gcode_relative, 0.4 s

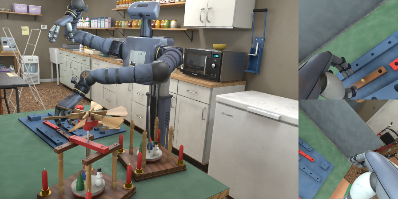R 462 -229 412, 0 0 -100, 100 0 0, 96, tips 15 -12 123, 21 106 124, 4 106 125, -13 107 122, -28 104 102. L 659 100 74, -1 0 -100, -99 11 1, 26, tips 15 -26 124, 24 -68 126, 7 -67 125, -10 -40 66, -21 -39 60. Base. Camera 1236 1057 466, -74 -63 -24, -66 75 5

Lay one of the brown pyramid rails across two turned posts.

T2 G91 G1 X0.3 Y-1.3 Z-15.4
